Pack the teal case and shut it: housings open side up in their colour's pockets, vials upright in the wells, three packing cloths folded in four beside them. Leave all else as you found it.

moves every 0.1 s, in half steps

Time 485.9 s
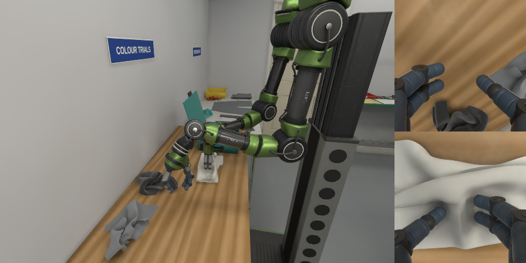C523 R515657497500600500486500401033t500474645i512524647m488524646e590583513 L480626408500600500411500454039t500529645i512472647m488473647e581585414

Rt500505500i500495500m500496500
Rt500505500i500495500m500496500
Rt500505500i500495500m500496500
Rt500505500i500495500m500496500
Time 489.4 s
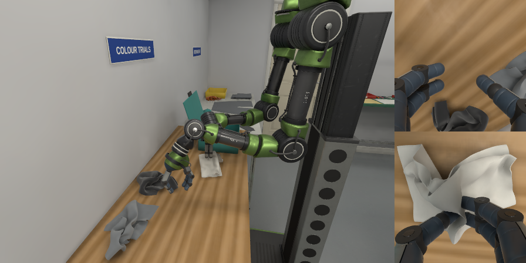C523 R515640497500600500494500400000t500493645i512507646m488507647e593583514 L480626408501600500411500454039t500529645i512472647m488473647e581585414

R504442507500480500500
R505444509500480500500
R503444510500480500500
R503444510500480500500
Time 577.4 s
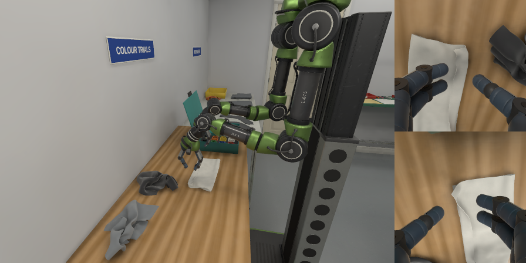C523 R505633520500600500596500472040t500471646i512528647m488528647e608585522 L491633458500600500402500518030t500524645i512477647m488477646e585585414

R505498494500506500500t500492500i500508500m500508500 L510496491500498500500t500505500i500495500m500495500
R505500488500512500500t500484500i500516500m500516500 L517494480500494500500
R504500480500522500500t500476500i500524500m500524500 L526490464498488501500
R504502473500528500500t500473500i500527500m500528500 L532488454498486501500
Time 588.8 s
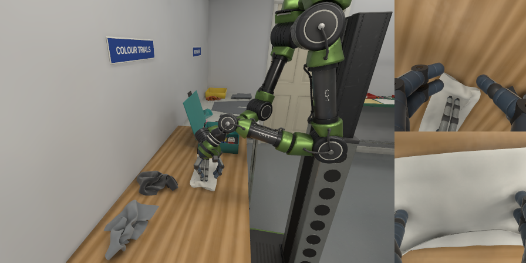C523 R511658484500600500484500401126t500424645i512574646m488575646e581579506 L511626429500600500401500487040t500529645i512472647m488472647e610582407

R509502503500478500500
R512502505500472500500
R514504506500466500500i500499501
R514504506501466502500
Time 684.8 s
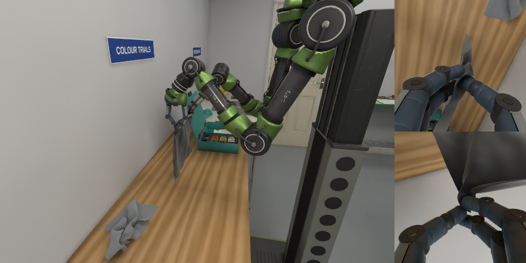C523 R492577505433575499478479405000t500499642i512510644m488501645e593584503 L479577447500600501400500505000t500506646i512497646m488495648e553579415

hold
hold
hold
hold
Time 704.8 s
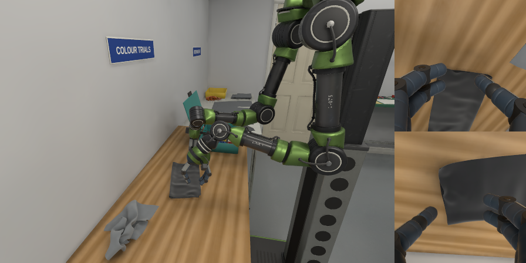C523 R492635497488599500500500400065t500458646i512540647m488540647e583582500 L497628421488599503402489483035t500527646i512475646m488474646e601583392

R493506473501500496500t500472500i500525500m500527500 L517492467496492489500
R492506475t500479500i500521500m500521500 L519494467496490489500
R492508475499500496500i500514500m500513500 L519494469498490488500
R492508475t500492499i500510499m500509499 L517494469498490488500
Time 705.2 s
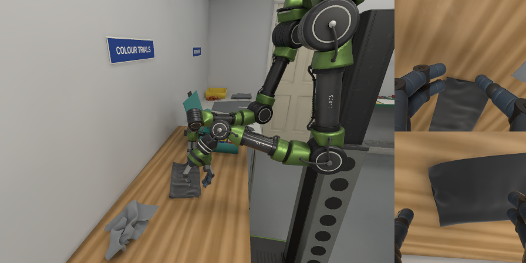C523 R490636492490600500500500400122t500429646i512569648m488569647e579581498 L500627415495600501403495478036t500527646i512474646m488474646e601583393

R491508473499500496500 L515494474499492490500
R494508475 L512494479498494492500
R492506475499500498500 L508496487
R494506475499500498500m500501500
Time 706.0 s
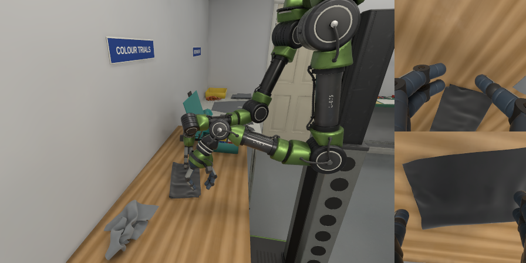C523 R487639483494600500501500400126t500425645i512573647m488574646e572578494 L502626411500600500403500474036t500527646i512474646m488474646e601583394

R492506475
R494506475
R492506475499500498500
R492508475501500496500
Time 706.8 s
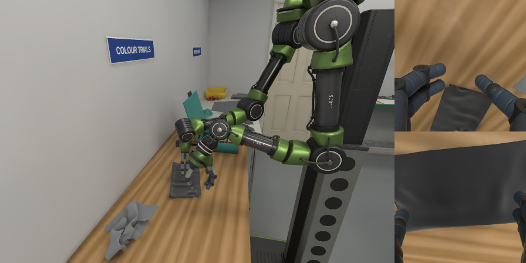C523 R484642474499600500501500400126t500425645i512573647m488574646e564573489 L502626411500600500403500474036t500527646i512474646m488474646e601583394

R496518480
R495520485
R499524492
R500526494
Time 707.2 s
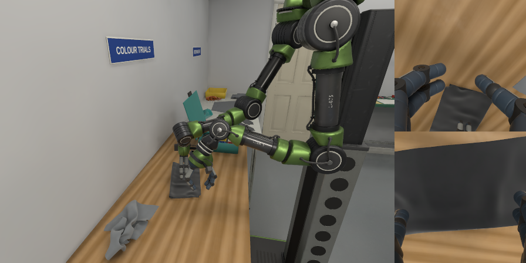C523 R483646471500600500501500400126t500425645i512573647m488574646e561571487 L502626411500600500403500474036t500527646i512474646m488474646e601583394

R501526497
R502528499
R503528501
R503526501
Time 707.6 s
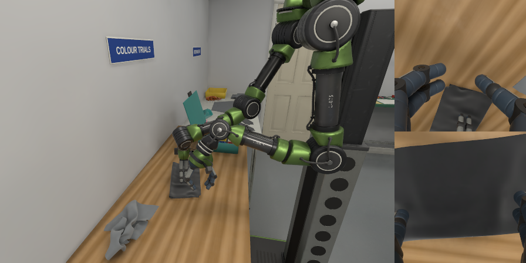C523 R483651471500600500501500400126t500425645i512573647m488574646e559570486 L502626411500600500403500474036t500527646i512474646m488474646e601583394

R503522501
R503516501
R503510501
hold
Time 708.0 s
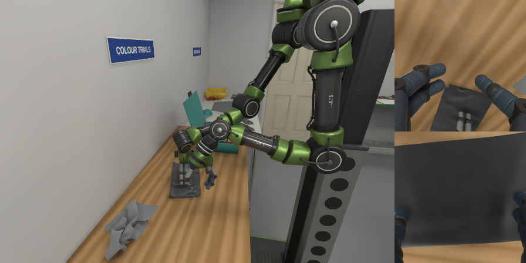C523 R483654471500600500501500400126t500425645i512573647m488574646e558569485 L502626411500600500403500474036t500527646i512474646m488474646e601583394

hold
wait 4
L503498503
hold
hold
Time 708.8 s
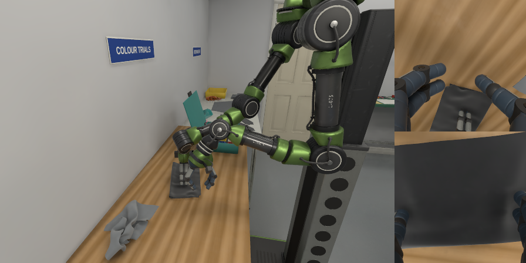C523 R483654471500600500501500400126t500425645i512573647m488574646e558569485 L502626411500600500403500474036t500527646i512474646m488474646e601583394

hold
R503504501
R503510501
R503516501
R503516501
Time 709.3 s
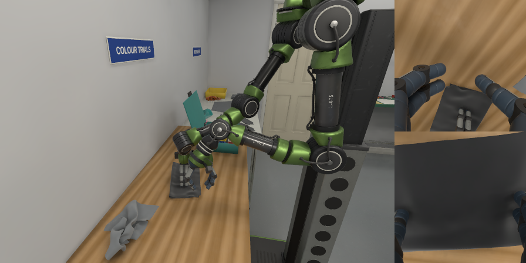C523 R483656471500600500501500400126t500425645i512573647m488574646e557568485 L502626411500600500403500474036t500527646i512474646m488474646e601583394

R502512499
hold
hold
hold
R507502502500494500500i500501500
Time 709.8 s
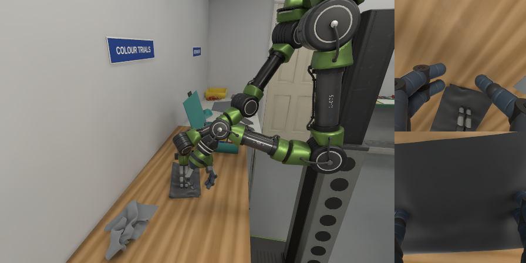C523 R483657471500600500501500400126t500424645i512574647m488574646e556567485 L502626411500600500403500474036t500527646i512474646m488474646e601583394

R511502503500486500500
R518502503500476500500
R522500503500468500500
R525500505500462500500i500499500
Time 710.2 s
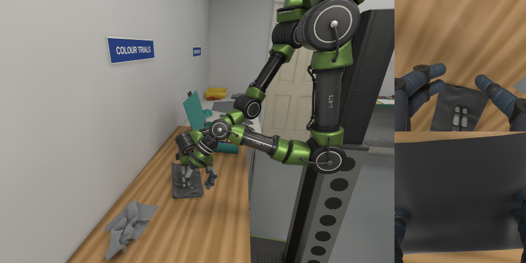C523 R484657471500600500512500401126t500424645i512575646m488574646e561571486 L502626411500600500403500474036t500527646i512474646m488474646e601583394

R527502504500460500500t500501500
R527502504500460500500i500499500
R526502502500460500500
R524500503500462500500t500502501
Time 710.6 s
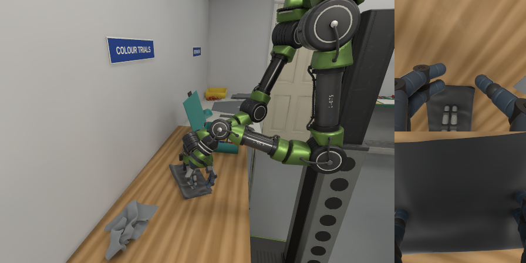C523 R488657471500600500534500406126t500424645i512574646m488574646e569576489 L502626411500600500403500474036t500527646i512474646m488474646e601583394

R524500503500462500500m500499500
R527500504500462500500
R527502504500460500500
R527502504501460502500
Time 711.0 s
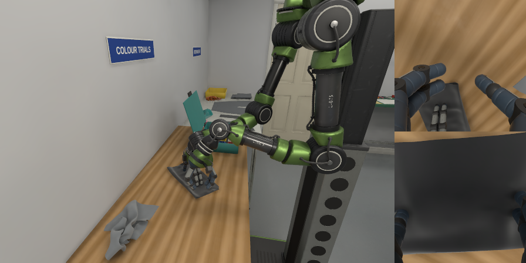C523 R492657472500600500552500415126t500425645i512574646m488574646e577579493 L502626411500600500403500474036t500527646i512474646m488474646e601583394

R524500503501460502500
R526500502500460500500
R526502502500460500500t500501501
R526502502500462500500i500499501m500500501
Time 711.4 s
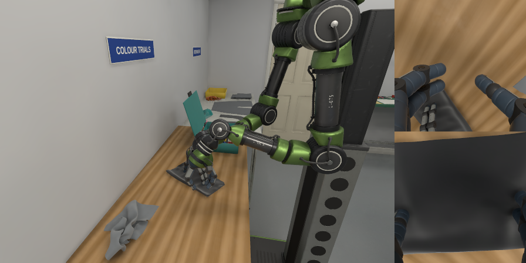C523 R496657472500600500572500431126t500425646i512574646m488574646e585582496 L502626411500600500403500474036t500527646i512474646m488474646e601583394

R524500503500462500500
R525502505500462500500
R525502505500460500500
R526502502498460501500
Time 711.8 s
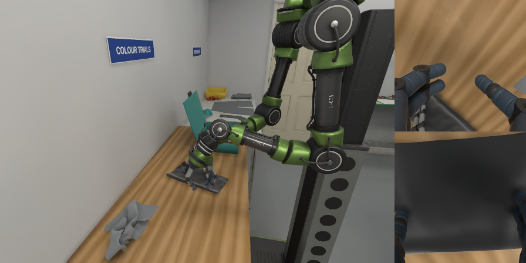C523 R499657472500600500586500449126t500425646i512574647m488575647e591584499 L502626411500600500403500474036t500527646i512474646m488474646e601583394

R526502502500460500500m500499500
R526502502500462500500i500499500
R525502505500462500500
R522502503498468501500t500502500
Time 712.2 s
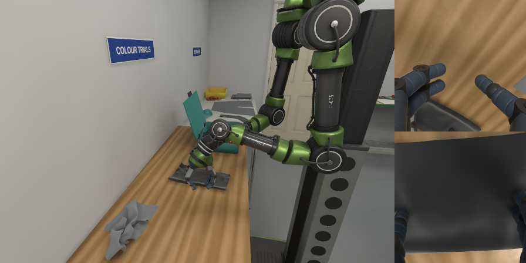C523 R503657472500600500595500469126t500425646i512573647m488574647e597585502 L502626411500600500403500474036t500527646i512474646m488474646e601583394

R518502503498474501500
R511502503500484500500
Rt500501500
hold
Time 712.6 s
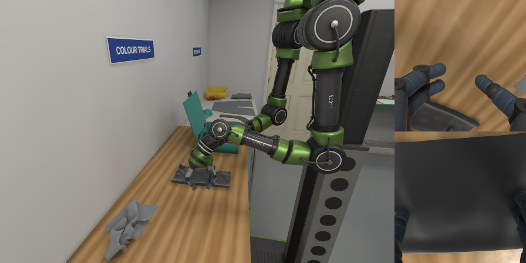C523 R505657473500600500598500481126t500426645i512574647m488574647e600585504 L502626411500600500403500474036t500527646i512474646m488474646e601583394

hold
R504488501
R504476501
R502466499t500500501i500501500
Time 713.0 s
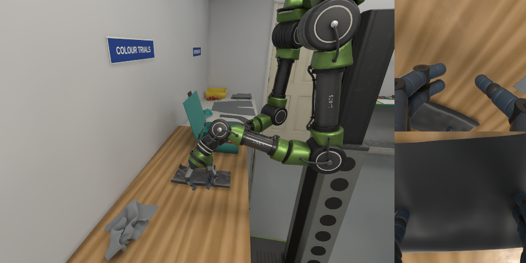C523 R505657473501600500598499481126t500426645i512574647m488574647e600585504 L502626411500600500403500474036t500527646i512474646m488474646e601583394

R502464499500502500500t500499500
R502474499
R503486501
Ri500499500
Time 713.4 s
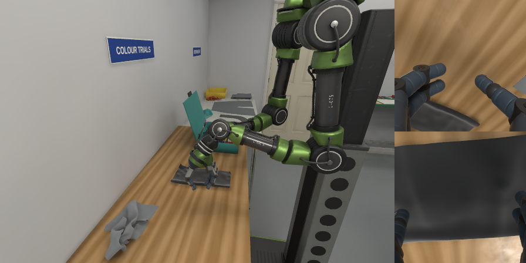C523 R505651473500600500598500480126t500425646i512575647m488574647e601585504 L502626411500600500403500474036t500527646i512474646m488474646e601583394

hold
hold
R503498503t500504500i500496500m500496500 L501500508500502500500
R504496505t500512500i500488500m500488500 L502504518500504500500
R505492509498500501500 L500508532502508499500
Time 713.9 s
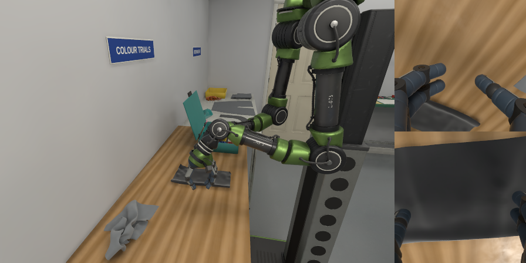C523 R505651473501600500598499480123t500429646i512569647m488569647e601585504 L502626412500600500403500475036t500527646i512474646m488474646e601584394

R504490513t500511499i500489499m500490499 L500512540503512501500
R505490515497502503500t500511499i500490499m500490499 L500512546503514501500
R505490515t500511500i500489500m500489500 L501512548503514501500
R505488515t500512500i500488500m500488500 L499512549502514499500
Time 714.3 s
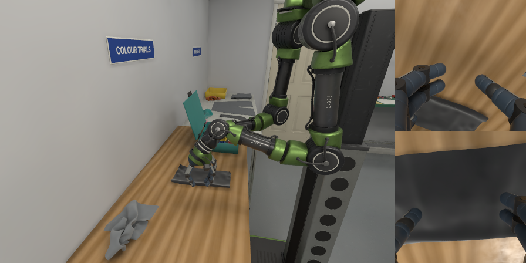C523 R506650475499600498598500479094t500444645i512555646m488555646e603585505 L501628419500600501402500482036t500527646i512474646m488474646e599584393

R505488515498500501500t500513500i500487500m500487500 L499514549504514499500
R507490517t500512500i500488500m500488500 L499514549504516501500
R507490517498500501500t500512500i500488500m500488500 L499514549504516501500
R507488515498502501500t500512500i500488500m500488500 L501514548503514501500
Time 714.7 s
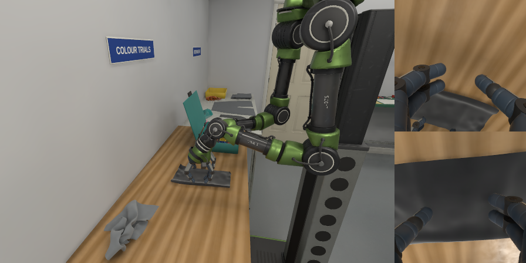C523 R507648478499600498598500479069t500456645i512543647m488543647e605585506 L501631427500600502401501490036t500527646i512474646m488474646e597584393

R505488515498502501500t500512500i500488500m500488500 L501512548503514501500
R505488515t500511500i500488500m500488500 L501514548502514499500
R505490517498500501500t500505499i500496499m500496499 L499514549502514499500
R507490517498500501500t500502500i500498500m500498500 L499514549502514499500
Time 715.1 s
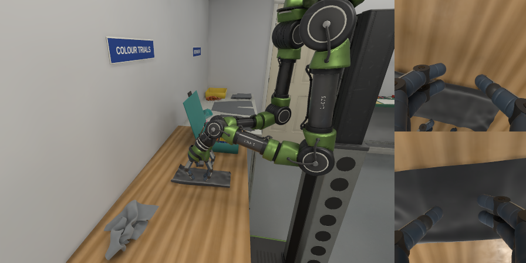C523 R507646481499600496598500479041t500471645i512528647m488529647e607585507 L500633436501600503400501499036t500527646i512474646m488474646e593585393

R507490515t500504499i500497499m500497499 L501514548504514501500
R504490511498502501500t500511498i500491499m500491499 L503516547504514501500
R505492509t500502500i500499500m500499500 L504518547503514501500
R504496505498500501500t500508498i500494499m500493499 L506520546503514501500
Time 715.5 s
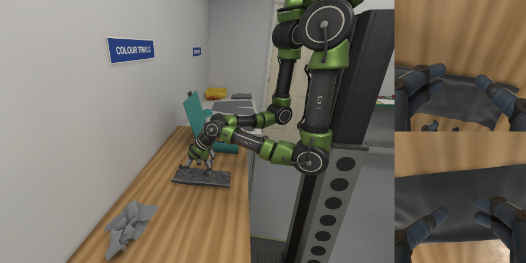C523 R508645483499600495598500478031t500476644i512524646m488525646e608585507 L500636443501600505400501506036t500527646i512474646m488474646e590585394

R503498503t500496502i500502501m500502501 L506520546501512502500
L508522546500512500500
Ri500503501 L508522544500512500500
Rt500497500 L510524543502512499500
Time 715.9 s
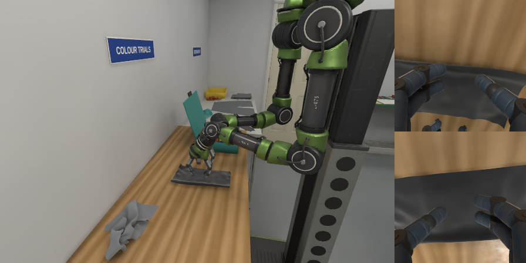C523 R508645483499600495598500478034t500474646i512525646m488525646e609585507 L501640452501600504401500515036t500527646i512474646m488474646e588585396

L509524541503512501500
L510520537
L507514527501508502500
L505506517
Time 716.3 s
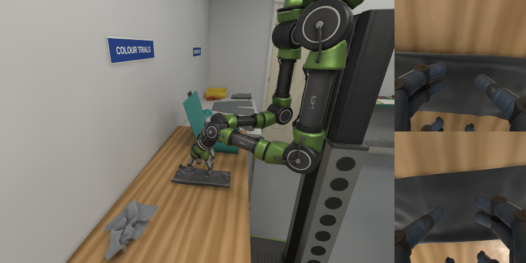C523 R508645483499600495598500478036t500473645i512526646m488526647e609585507 L503644459501600505402500521036t500527646i512474646m488474646e586585397

hold
hold
L502500499
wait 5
R501498497
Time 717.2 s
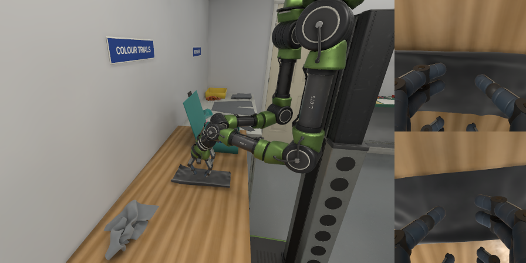C523 R508645483499600495598500478036t500473645i512526646m488526647e609585507 L503645460501600505402500522036t500527646i512474646m488474646e585585397

hold
hold
hold
R501506504 L501504502
R502512508 L501512504
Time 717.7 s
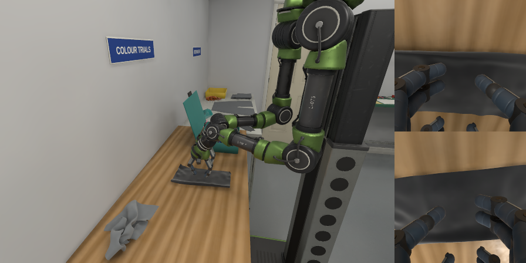C523 R508645483499600495598500478036t500473645i512526646m488526647e609585507 L503645460501600505402500522036t500527646i512474646m488474646e585585397

R504522511 L504522507
R504530511 L505530509
R503536510 L505536509
R502538506 L504536505
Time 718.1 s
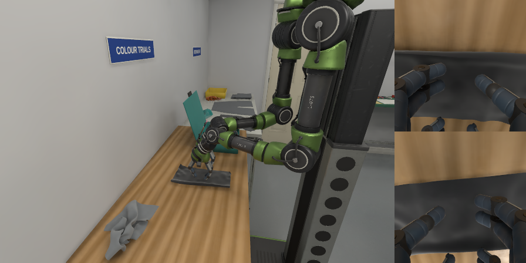C523 R508650485499600495598500478036t500473645i512526646m488526647e609585507 L503650461501600505402500522036t500527646i512474646m488474646e585585398

R503538501 L503538501
R502536499 L502536499
R502530499 L502532499
R502524499 L502524499
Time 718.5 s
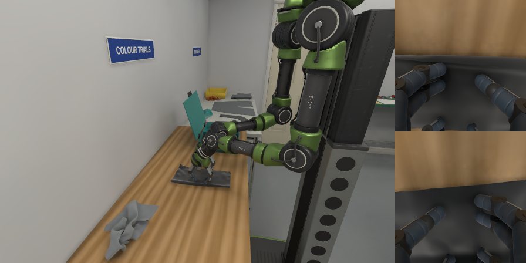C523 R508656485499600495598500478036t500473645i512526646m488526647e608585507 L503656461501600505402500522036t500527646i512475646m488474646e584585398

R502514499 L502514499
L502506499
Li500499501
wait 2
Rt500504500i500497501m500495500 Lt500495500i500503501m500504500
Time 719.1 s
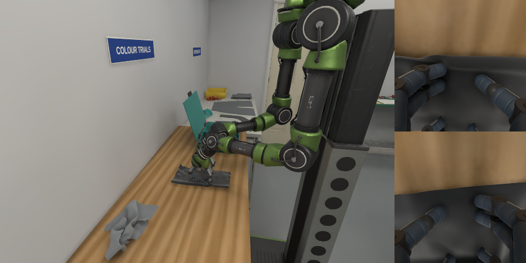C523 R508657485499600495598500478036t500473645i512526646m488526647e608585507 L503657461501600505402500522036t500527646i512475646m488474646e583585399

hold
Rt500504500 Lt500495500
Rt500504500i500496501m500495500 Lt500495500i500504501m500504500
Rt500504500m500495500 Lt500495500m500504501
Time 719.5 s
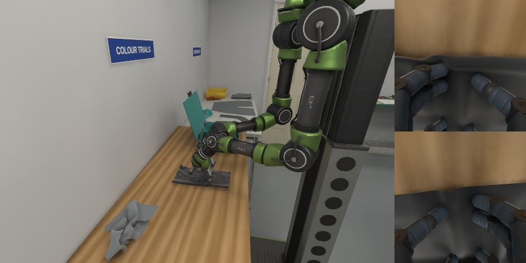C523 R508657485499600495598500478029t500477645i512523646m488521647e608585507 L503657461501600505402500522028t500522646i512477646m488478646e583585399

Rt500504500i500496500m500495500 Lt500495500i500504501
Rt500504500i500496500m500495500 Lt500495500i500504500m500505500
Rt500504500i500496500m500495500 Lt500494500i500504501m500506500
Rt500504500m500495500 Li500505500m500507499
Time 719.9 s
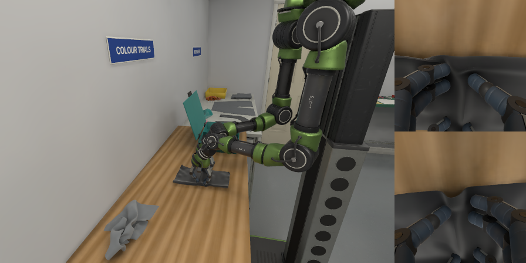C523 R508657485499600495598500478021t500480645i512521646m488516647e608585507 L503657461501600505402500522020t500518646i512480646m488481647e583585399

Rt500504500i500496501m500495500 Lt500494499m500506499
Rt500504500m500495500 Lt500494499i500505500m500506499
Rt500504500i500496501m500494500 Lt500494500m500505500
Rt500505500i500496500m500494499 Lt500495500i500504500m500504500
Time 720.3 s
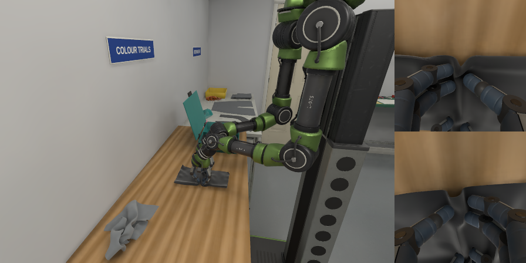C523 R508657485498600495598500478014t500484645i512518646m488512647e608585507 L503657462501600505402499522010t500513645i512483646m488487646e583585399

Rt500505500i500496500m500494499 Lt500495500i500504500m500504500
Rt500506500i500496500m500493499 Lt500494500m500505500
Rt500506500i500496501 Lt500494500i500504501m500505500
Rt500504500i500496501m500494500 Lt500494500m500506500
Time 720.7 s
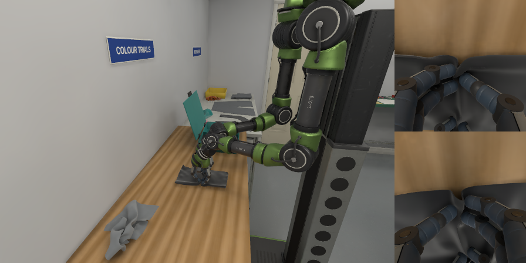C523 R508657485498600494598501478005t500488646i512513646m488507647e608585507 L503657462500600505402499522002t500507646i512486646m488491647e584585399

Rt500500499i500495500m500493499 Lt500500499i500504500m500507499
Ri500495500 L503508497t500500499i500506500m500508499
Ri500494500 Li500506500m500503499
Li500506500
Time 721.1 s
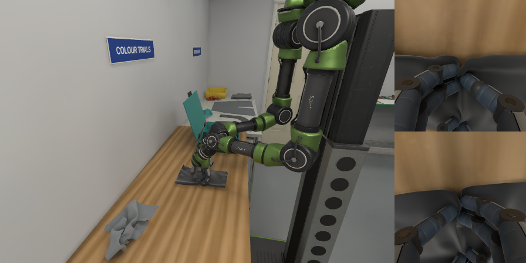C523 R508657485498600494598501478002t500487646i512509647m488503647e608585507 L503657462500600506402499522000t500509646i512490647m488494648e584585399

Ri500495500 Lt500494498i500503499m500506498
Rt500504498i500498499m500496498 Lt500487494i500509496m500512495
Rt500512495i500492496m500490495 Lt500479489i500514493m500518492
Rt500520490i500487493m500484491 Lt500477487i500516492m500520490
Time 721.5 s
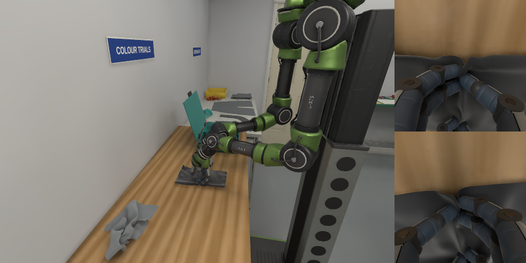C523 R508657485498600494598501478000t500487645i512506646m488503647e608585507 L503657462500600506402499522000t500508646i512492646m488494647e584585399

Rt500522490i500485493m500482491 Lm500519490
Rt500521490
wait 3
R503498501 L503500497
R503490501 L503492497
R501478502 L503480497
